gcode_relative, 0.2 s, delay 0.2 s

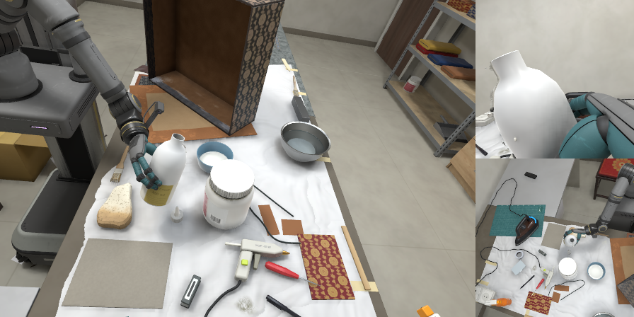R 383 499 163, 40 77 -50, 91 -27 33, 65, tips 13 1 105, 18 79 105, 3 79 105. Camera 802 583 651, -71 13 -70, 2 99 16

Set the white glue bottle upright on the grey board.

G91 G1 X32.7 Y-14.3 Z-8.1 A5.2 B3.9 C-1.0 S50.2
